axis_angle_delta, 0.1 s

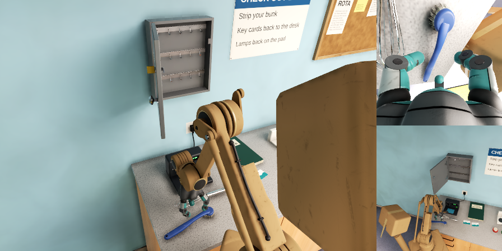R 319 -272 86, -33 20 -92, -56 75 36, 63, tips 0 -42 120, 36 21 119, -36 21 119. Camera 113 347 919, 30 -79 -54, -93 -36 0

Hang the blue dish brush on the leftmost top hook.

position: -0.8 0.5 -1.9; rotation: -0.36 0.62 -0.70 0.7; gripper: 6.3; thumb: 0.0 0.0 0.0; index: 0.0 0.0 0.1; middle: 0.0 0.0 0.1
